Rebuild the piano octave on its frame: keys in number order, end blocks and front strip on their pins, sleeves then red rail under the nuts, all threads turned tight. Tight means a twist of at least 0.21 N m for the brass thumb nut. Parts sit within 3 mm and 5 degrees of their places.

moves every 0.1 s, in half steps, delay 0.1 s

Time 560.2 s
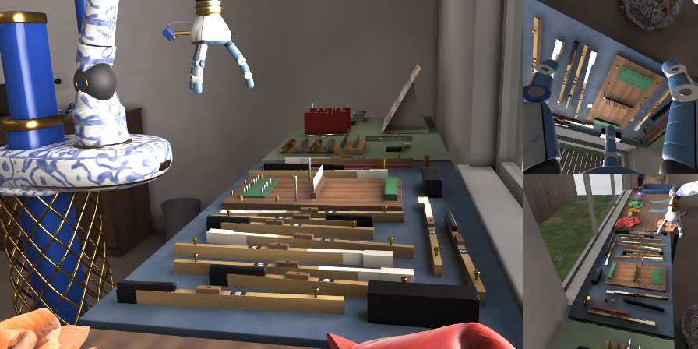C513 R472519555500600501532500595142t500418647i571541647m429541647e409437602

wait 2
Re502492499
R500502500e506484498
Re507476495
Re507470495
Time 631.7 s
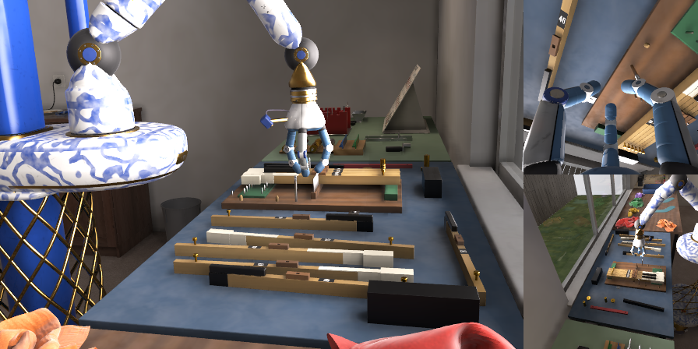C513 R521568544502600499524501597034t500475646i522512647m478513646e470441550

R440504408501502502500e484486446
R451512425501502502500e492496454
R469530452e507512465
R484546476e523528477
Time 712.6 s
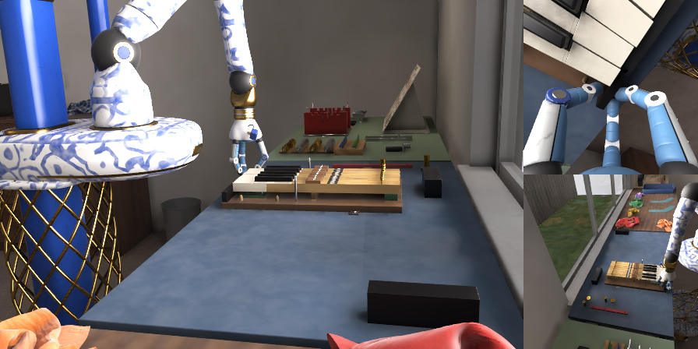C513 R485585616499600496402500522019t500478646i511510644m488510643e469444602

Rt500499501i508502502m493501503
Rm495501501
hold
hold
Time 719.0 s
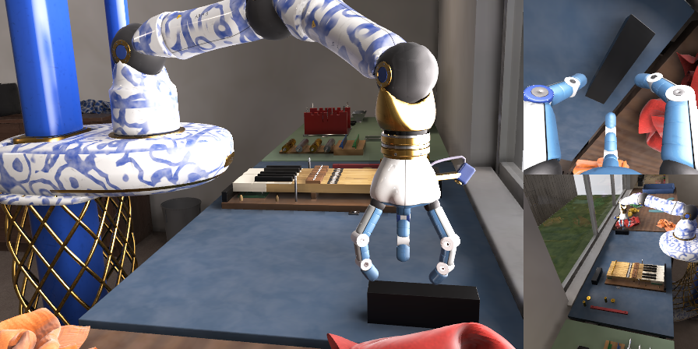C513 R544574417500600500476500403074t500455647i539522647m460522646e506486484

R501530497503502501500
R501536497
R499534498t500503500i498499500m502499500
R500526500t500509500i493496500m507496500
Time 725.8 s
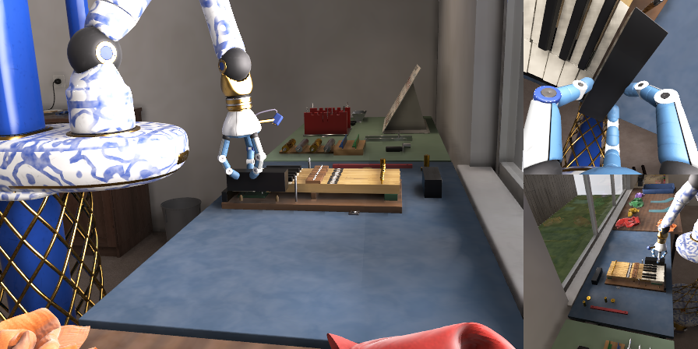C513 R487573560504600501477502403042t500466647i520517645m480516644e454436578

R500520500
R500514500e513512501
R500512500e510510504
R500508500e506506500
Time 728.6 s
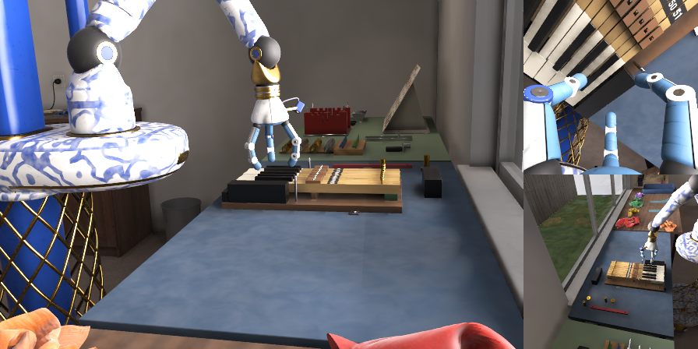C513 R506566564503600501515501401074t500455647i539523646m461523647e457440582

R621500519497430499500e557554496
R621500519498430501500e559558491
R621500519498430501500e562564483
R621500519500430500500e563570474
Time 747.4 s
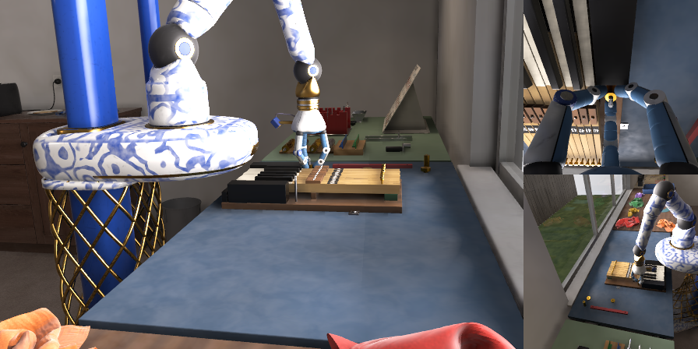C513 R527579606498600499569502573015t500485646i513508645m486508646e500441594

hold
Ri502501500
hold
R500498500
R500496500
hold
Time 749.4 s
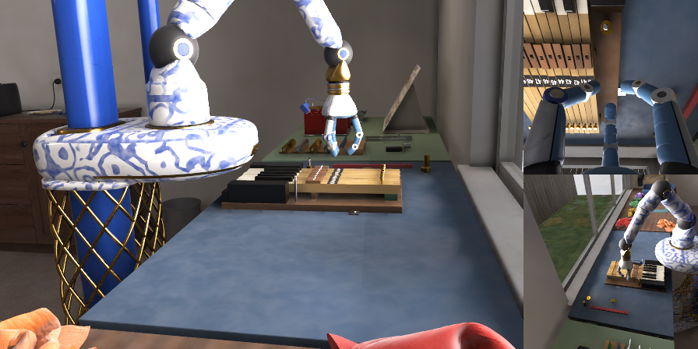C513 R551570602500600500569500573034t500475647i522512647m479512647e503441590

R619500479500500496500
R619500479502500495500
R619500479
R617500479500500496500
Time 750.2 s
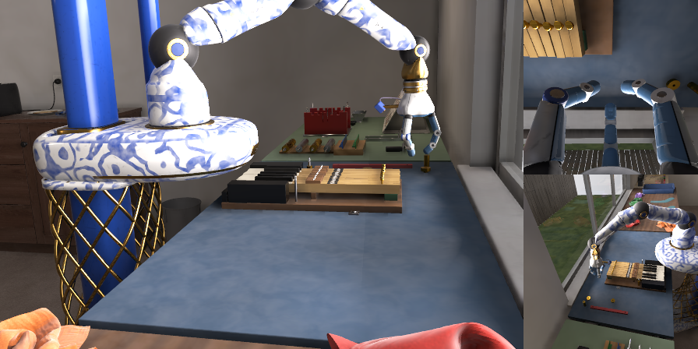C513 R599570594503600501568497573034t500475647i522512647m478512647e525467582

R523534497
R506524500
R503510501
hold
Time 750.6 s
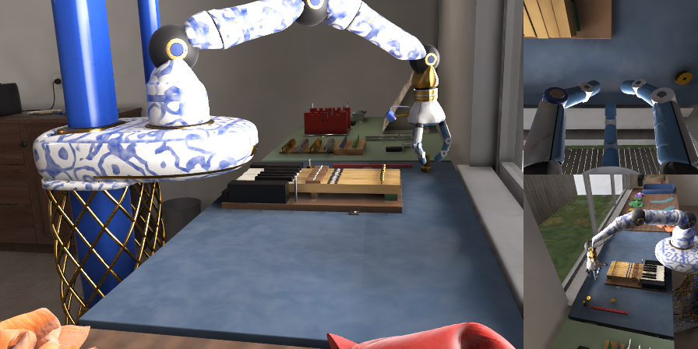C513 R604575594505600501568496573034t500475647i522512647m478512647e529477580

hold
hold
B500505500
B500513500
B501522500
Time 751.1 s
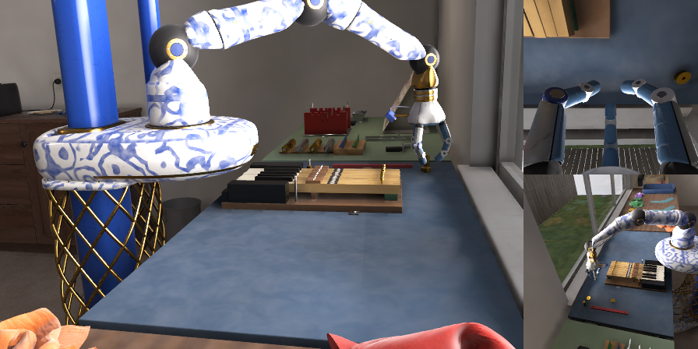C513 R604575595505600501568496573034t500475647i522512647m478512647e529477581

B501531500
R500500500 B501538500
B501544500
B502547500
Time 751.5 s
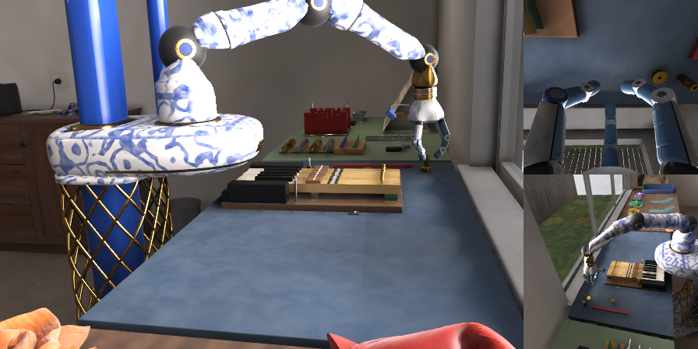C513 R608576608505600501568496573034t500475647i522512647m478512647e532477592

B502549500
B502549500
B501548500
B501544500
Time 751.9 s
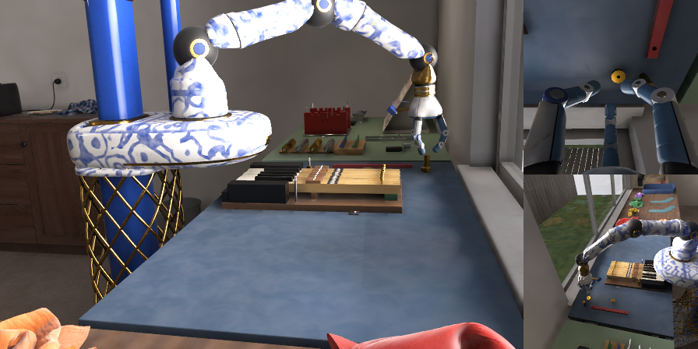C513 R613575628505600501568496573034t500475647i522512647m478512647e537477612

B501539500
B501531500
B501523500
B501514501
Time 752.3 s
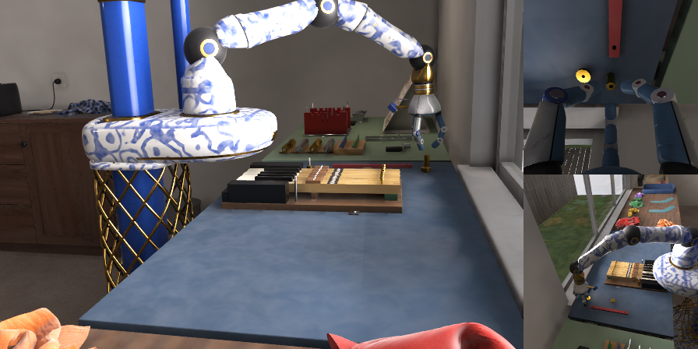C513 R617576643505600501568496573034t500475647i522512647m478512647e542477628

hold
hold
hold
hold
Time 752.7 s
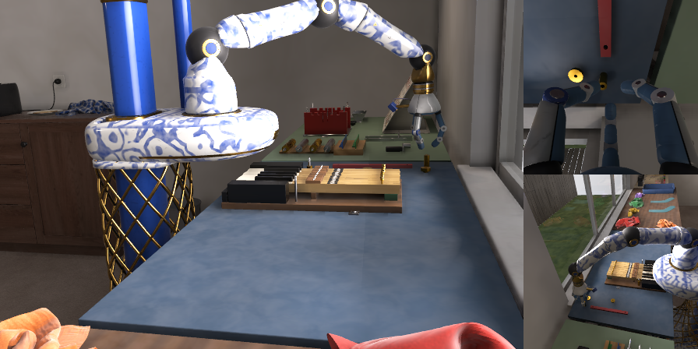C513 R618575645505600501568496573034t500475647i522512647m478512647e543477632

hold
hold
R501504487500502504500
R501512476499502509500
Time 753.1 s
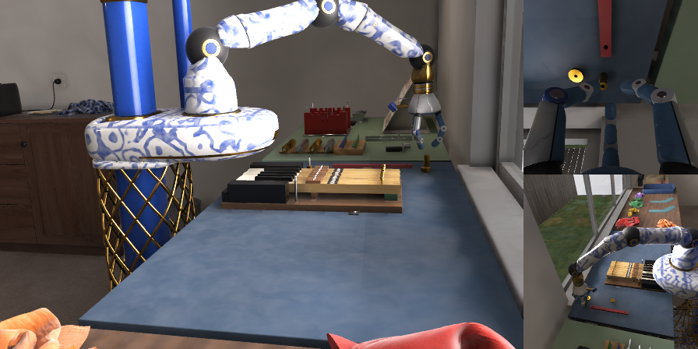C513 R618576645505600501568496573034t500475647i522512647m478512647e543477632

R502526480499502509500
R501536491t500503500i498499500m502499500
R500536500t500508500i493496500m507496500
R500528500t500512500i490494500m510494500
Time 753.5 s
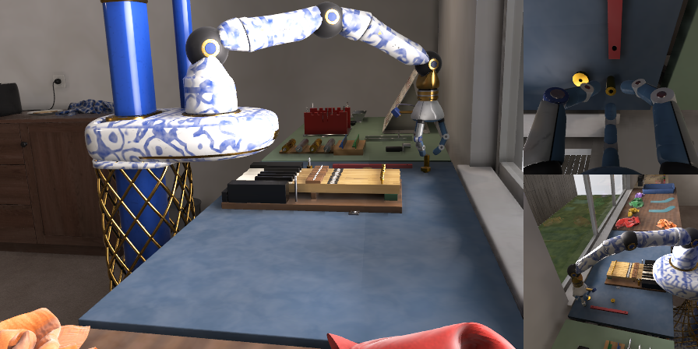C513 R618582642500600501569500572032t500476647i521512647m479512647e545484629

Rt500503499i498499499m502499499
R500504500t500505498i493496497m507496497
Rt500504500i496498500m503498500
Rt500503500i497498500m503498500
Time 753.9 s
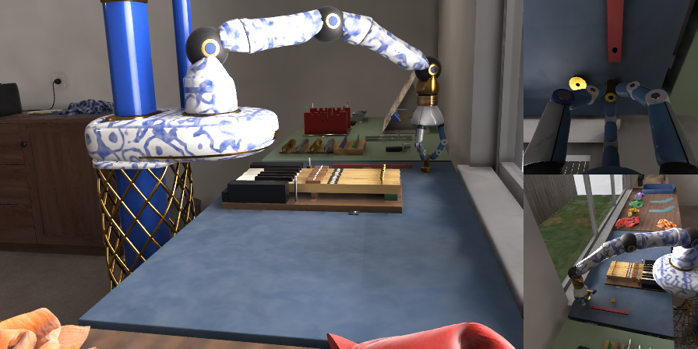C513 R618584642500600501569499572015t500484646i514508645m486508645e545487629

Rt500504499i495497498m505497498
Rt500507496i491494494m510494494
Ri491495494m510495494
hold
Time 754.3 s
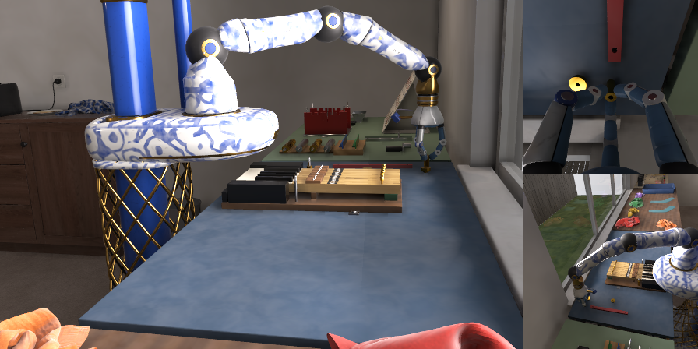C513 R618584642500600501569499572011t500487646i512507645m488506645e545487629

R500496500
R500482500m508496496
R499464498
R496436495
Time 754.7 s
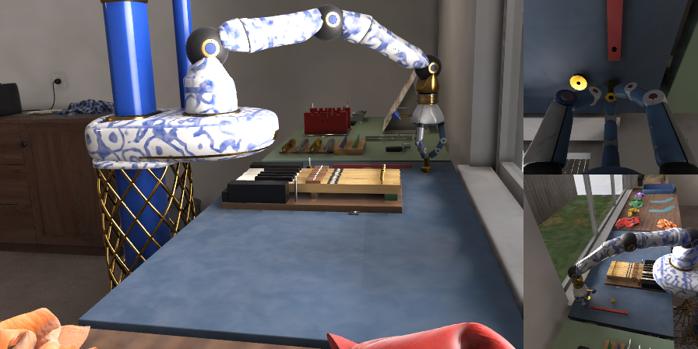C513 R618582642500600501569499572010t500487646i512507645m488506645e545486629

R489414489
R467408473
R446418453
R425444434
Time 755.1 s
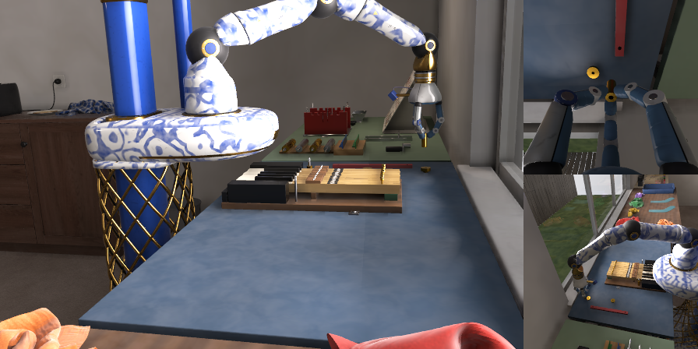C513 R614565638501600501569499572010t500487646i512507645m488506645e541471628

R411474422
R403492417
R402498415
R404500414
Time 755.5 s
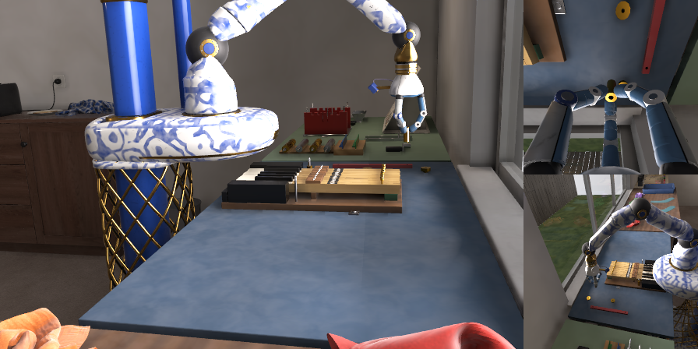C513 R596560622501600501569498572010t500487646i512507645m488506645e531450621

R404500414497498503500e460450467
R404500414e460456467
R403500417e460460462
R403500417e461466458
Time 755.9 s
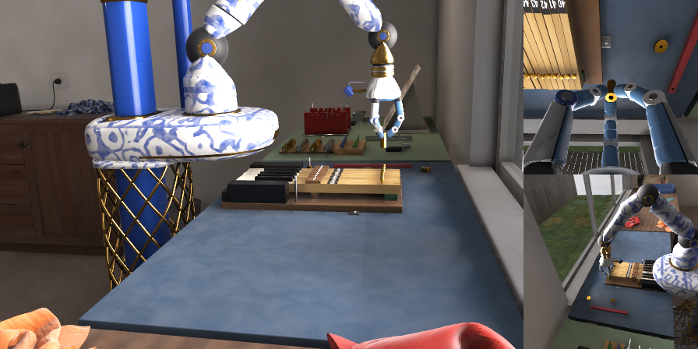C513 R576560604501600500568499573010t500487646i512507645m488506645e522438613

R405500416
R405500416499500503500
R405500416
R406498420
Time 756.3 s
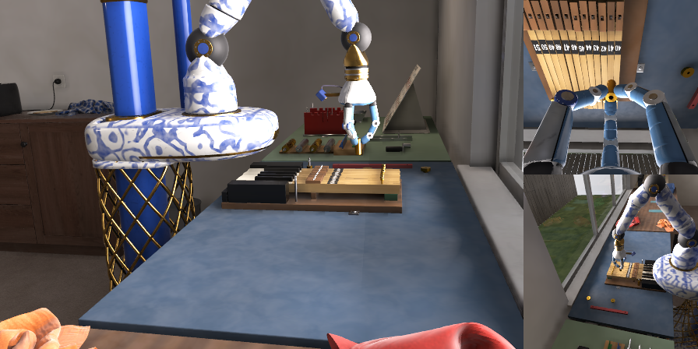C513 R556560586500600500568500573010t500487646i512507645m488506645e513431603

R413498426499498503500
R430500442
R453500459
R476500478
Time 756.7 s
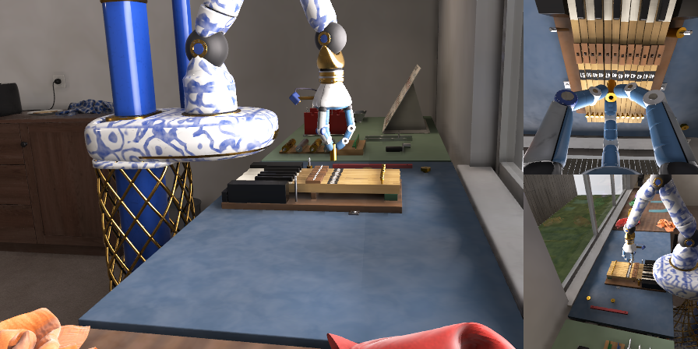C513 R539560572500600500568500574010t500487646i512507645m488506645e505427594

Rm509497496
hold
hold
B498498500
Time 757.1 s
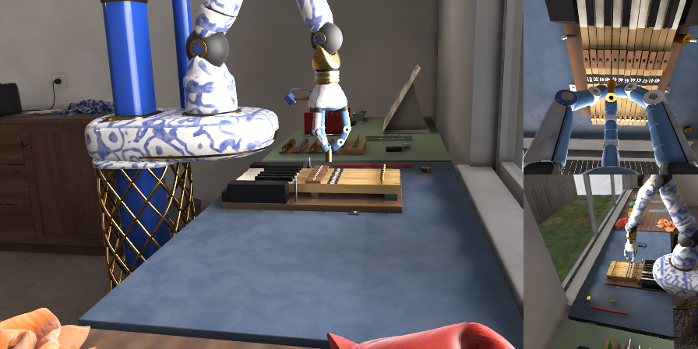C513 R538560570500600499568501574011t500487645i512507645m489507645e504427593

B492492500
B483483499
B476476499
B472472498
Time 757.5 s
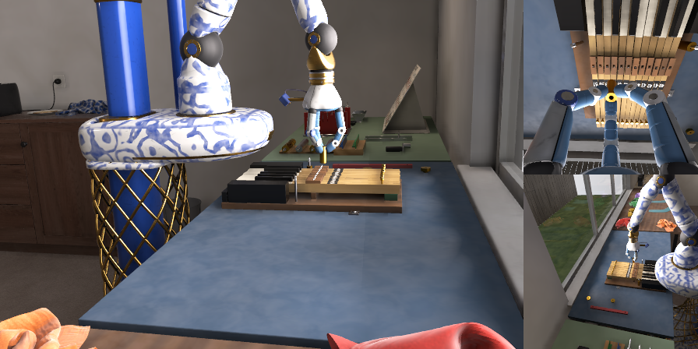C513 R532560567499600499568501574011t500487645i512507645m489507645e500427590

B471472499
B474474499
B480480499
B489489499
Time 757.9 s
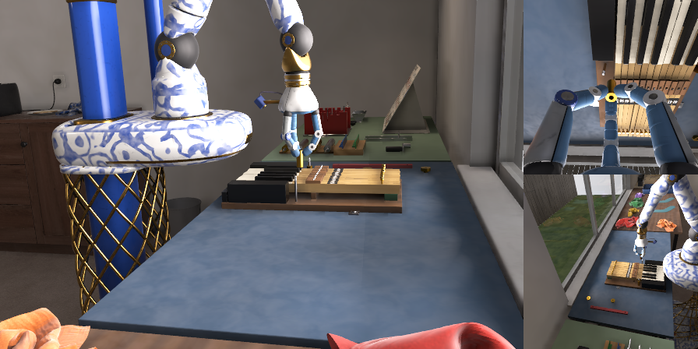C513 R518560558500600499568501573011t500487645i512507645m489507645e486427581

hold
hold
hold
hold
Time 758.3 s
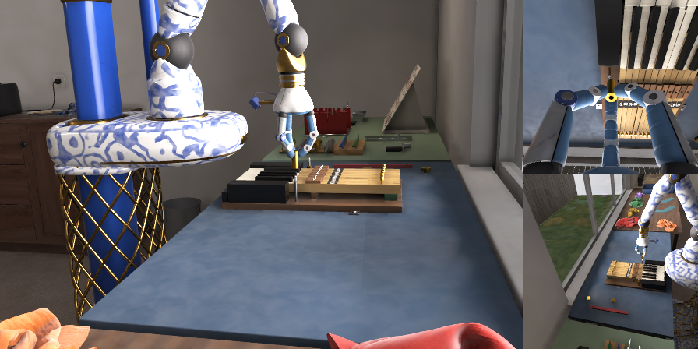C513 R516560557499600499568501573011t500487645i512507645m489507645e483427579

hold
hold
R500512496
R499524492
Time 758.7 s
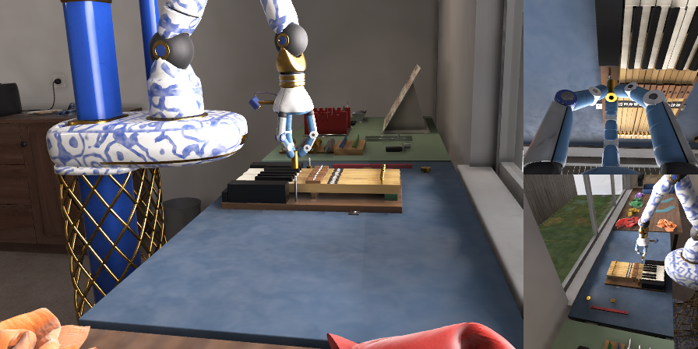C513 R516560557499600499568501573011t500487645i512507645m489507645e483427579

R499524492
R498516496
R500512500
R500510500
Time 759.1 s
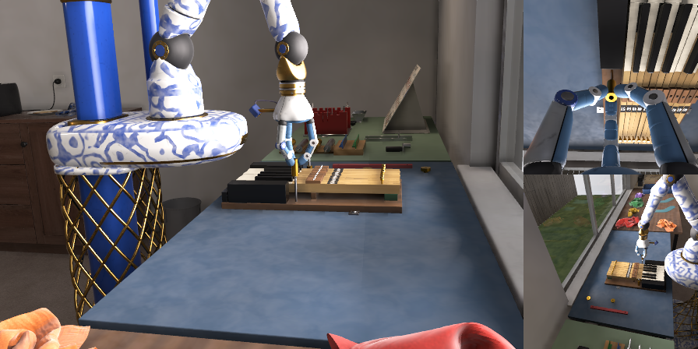C513 R516565555499600499568501573011t500487645i512507645m489507645e486429577

R500510500
R500508500t500505497i491496495m508495495
R500504500
hold
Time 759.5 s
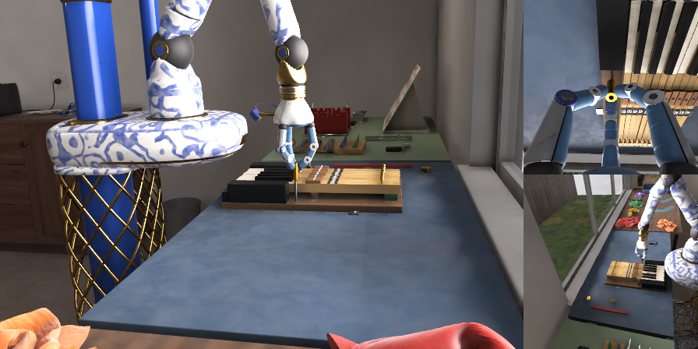C513 R516567555499600499568501573010t500487645i512507645m489507645e488431576

hold
R500514500
R500528500
R500536500
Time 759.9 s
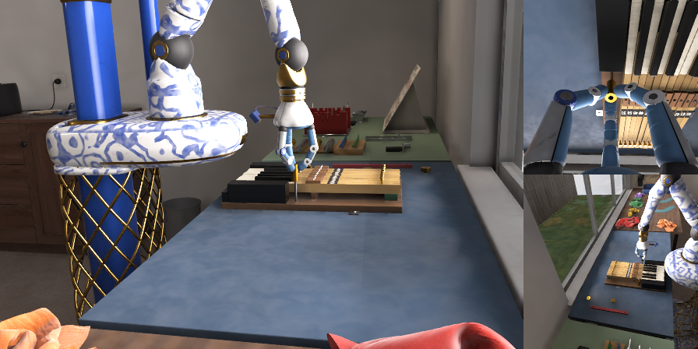C513 R516569555499600499568501573010t500487645i512507645m489506645e489431575

R498538501499502498500i492496496m508497496
R498534501
R500530500
R500522500
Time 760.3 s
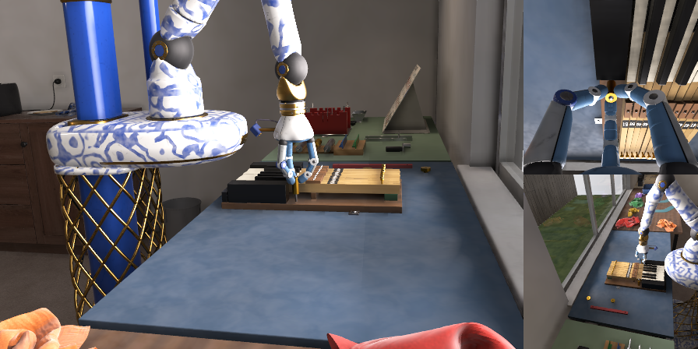C513 R516577555500600499569501573010t500487645i512507645m489506645e494436572

R500516500t500504498i494497497m506498497
Rt500501499i498499499m502499499
Rt500499500i501500500m499500500
Rt500499500i501501500m499501500
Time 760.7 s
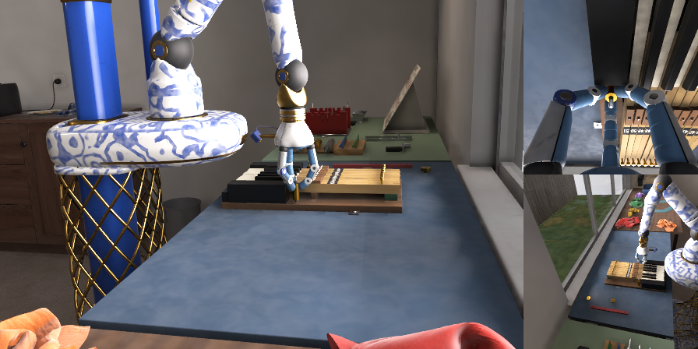C513 R516579555500600499569501573012t500486645i512507645m488507645e496439570

Rt500499500i501501500m499501500
R500498500
hold
R500496500
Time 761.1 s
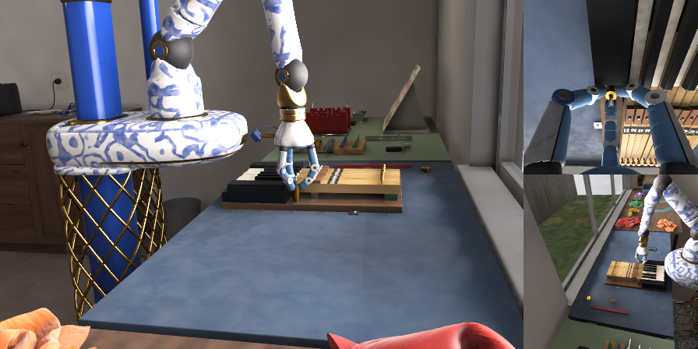C513 R516579555500600499569501573015t500485645i514508645m487508645e496439570

hold
hold
hold
R500476500t500494500i505503500m495503500
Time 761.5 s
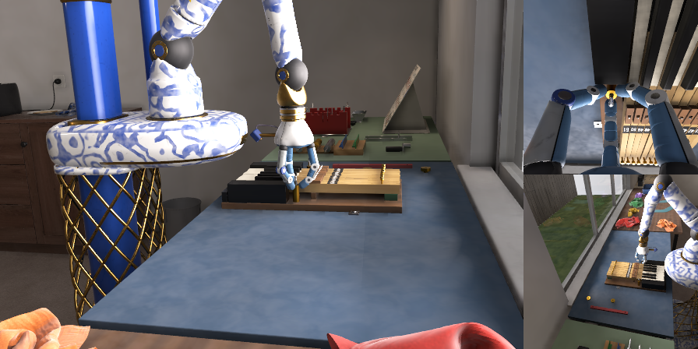C513 R516579555500600499569501573015t500485645i514508645m487508645e496439570

R501454502t500487501i511506501m489506501
R505442513500498500500t500487501i511506501m489507501
R516448528500494500500t500491501m491505501
R536466556500490500500
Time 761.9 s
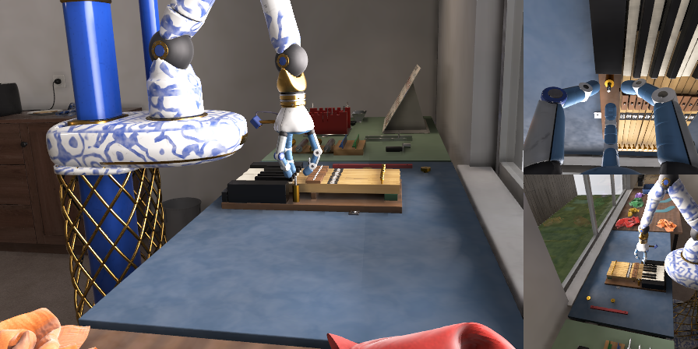C513 R517570557500600499568500573037t500473646i523513646m477513646e491433574

R554486584501488502500
R565498603503484501500t500499500
R567500609502482499500
R568500611502484499500
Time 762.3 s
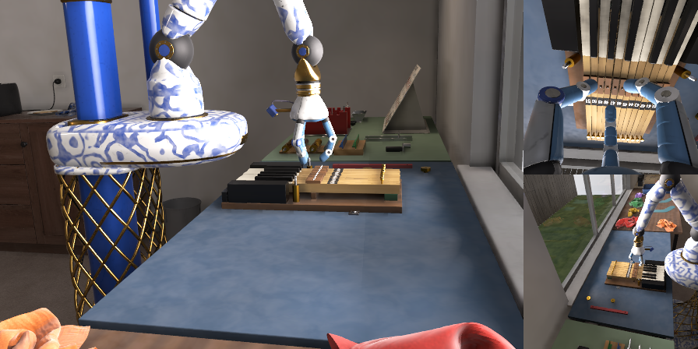C513 R528567575500600499560501580043t500470646i525514646m474515646e492431586

R568500611500484500500e527518569
R569500610500482500500e526522567
R568500611502482499500e523524562
R568500611502484499500
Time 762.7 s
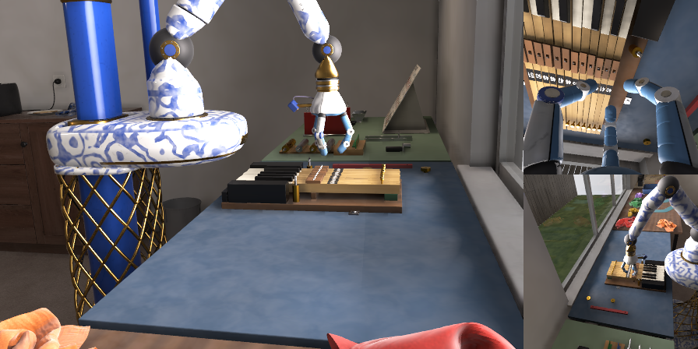C513 R542567599499600499550501587043t500470646i525514646m474515646e498435600

R569500608502484499500
R569500610501482497500
R567500609501482497500
R568500611502482499500
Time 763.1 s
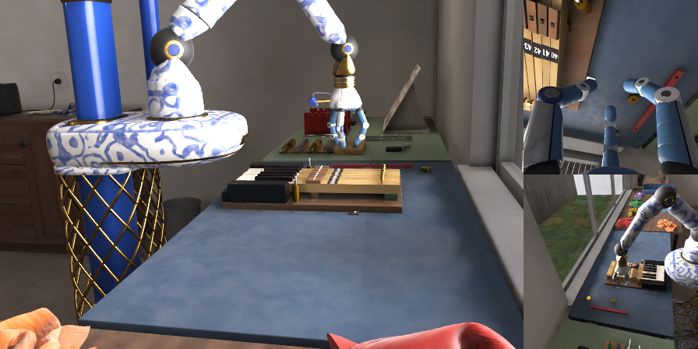C513 R556567622500600499539501592043t500470646i525514646m474515646e503442612

R568500611502484499500
R567500609501484497500
R562502602501484497500
R550514579502488499500
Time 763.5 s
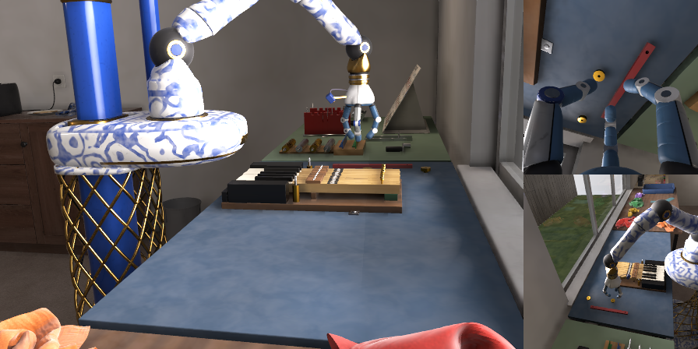C513 R570567645500600500527500596043t500470646i525514646m474515646e508453622

R536530554502492499500
R518546527
R506558508501498497500
R499558498
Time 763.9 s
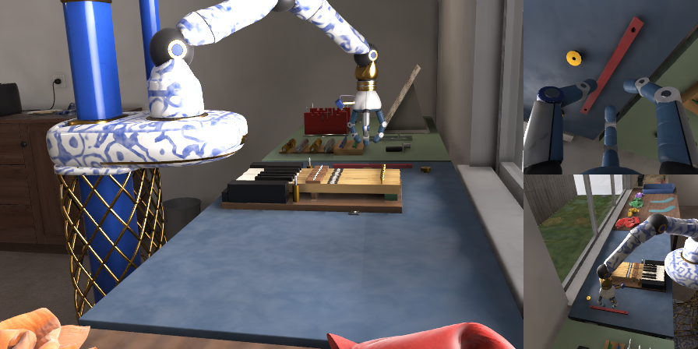C513 R576574655499600500523500597043t500470646i525514646m474515646e513466628

R499548498
R500528500
hold
hold
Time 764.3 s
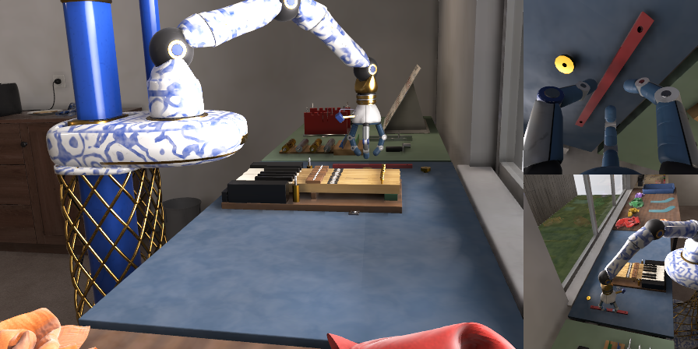C513 R576583655500600500522500597043t500470646i525514646m474515646e516472629

hold
hold
R501512497
R502526495501500502500
R502532495e507526506
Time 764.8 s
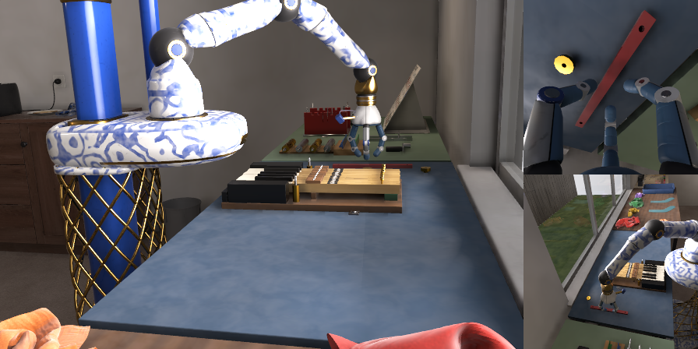C513 R576584655500600500522500597043t500470646i525514646m474515646e516472629

R499530498t500502500i498499500m502499500
R498524501t500508500i493496500m506496500
R500520500t500512500i490495500m510495500
Rt500512500i490494500m510495500
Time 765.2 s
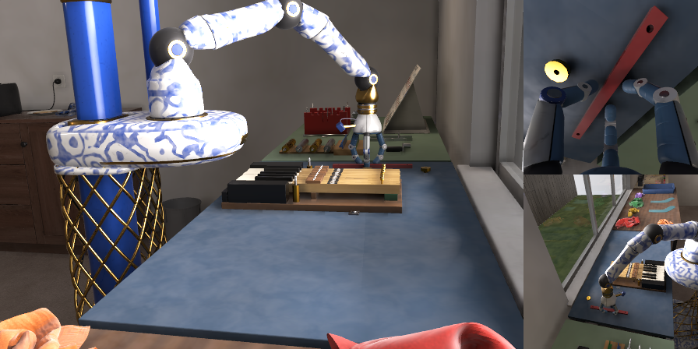C513 R576590655499600501522500597035t500474646i522513646m477513646e517477630

Ri494496500m507496500
Rt500502498i497498498m502498498
Rt500505496i494495495m504496496
Rt500508495i492494494m507494495
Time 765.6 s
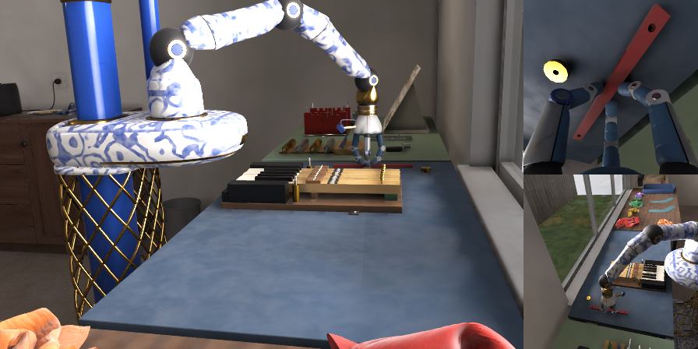C513 R576591655499600500522500597023t500480647i516510646m484511646e517478630

Ri494495496m506495496
Rt500509497i496495498m505495498
Rt500508497i495495497m505495497
R500498500i495495498
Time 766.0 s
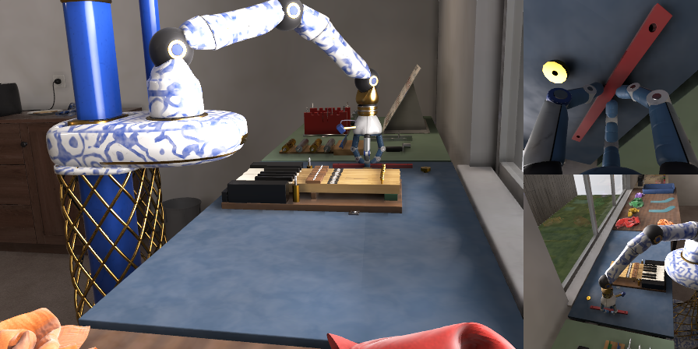C513 R576591655499600501522500597019t500480646i513510644m487510644e517478630

R500486500
R500466500
R500436500
R499412498
